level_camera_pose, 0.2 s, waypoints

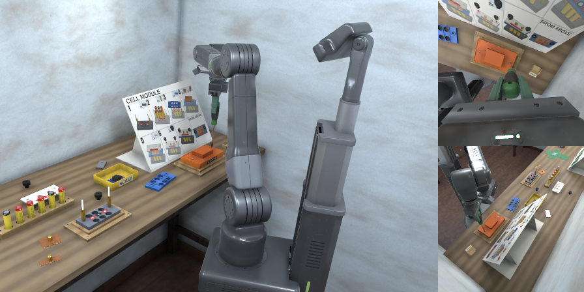R 28 551 1574, 0 100 1, 15 -1 99, 31. Base. Camera 1587, 3 41 91, 100 -8 0
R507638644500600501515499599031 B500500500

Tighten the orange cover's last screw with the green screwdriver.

R507638643500600500473500596022
